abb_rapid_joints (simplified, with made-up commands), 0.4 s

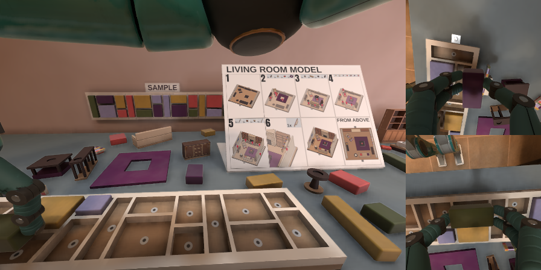R joints 103 -4 -70 68 78 -92 8, 361 219 69, 0 0 -100, 11 99 0, 68, tips 0 -46 145, 12 39 147, -12 39 147. L joints 112 90 -109 101 -76 67 30, 468 401 103, 1 -1 -100, 100 2 1, 30, tips 0 23 145, 12 -24 146, -12 -24 146. Torso joints 446. Base. Camera 197 -14 228, 93 -14 -33, -15 -99 0
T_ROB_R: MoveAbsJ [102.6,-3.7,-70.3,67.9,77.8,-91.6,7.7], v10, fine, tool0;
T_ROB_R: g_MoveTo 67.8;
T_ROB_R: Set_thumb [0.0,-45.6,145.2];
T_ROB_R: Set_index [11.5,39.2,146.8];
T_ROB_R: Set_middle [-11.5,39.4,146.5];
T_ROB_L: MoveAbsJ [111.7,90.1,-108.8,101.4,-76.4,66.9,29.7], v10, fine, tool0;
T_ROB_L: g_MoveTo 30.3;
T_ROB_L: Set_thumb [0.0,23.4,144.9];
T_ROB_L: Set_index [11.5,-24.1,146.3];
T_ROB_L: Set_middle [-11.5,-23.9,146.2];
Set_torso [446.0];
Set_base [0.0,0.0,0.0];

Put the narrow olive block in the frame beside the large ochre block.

T_ROB_R: MoveAbsJ [101.2,-4.0,-73.0,67.1,77.6,-88.9,7.5], v80, fine, tool0;
T_ROB_R: g_MoveTo 52.8;
T_ROB_R: Set_thumb [0.0,-27.9,143.3];
T_ROB_R: Set_index [11.5,25.5,144.9];
T_ROB_R: Set_middle [-11.5,25.7,144.6];
T_ROB_L: MoveAbsJ [111.8,90.2,-108.8,101.4,-76.4,67.0,29.7], v10, fine, tool0;
T_ROB_L: g_MoveTo 15.8;
T_ROB_L: Set_thumb [0.0,9.1,139.7];
T_ROB_L: Set_index [11.5,-11.5,142.6];
T_ROB_L: Set_middle [-11.5,-12.2,142.7];
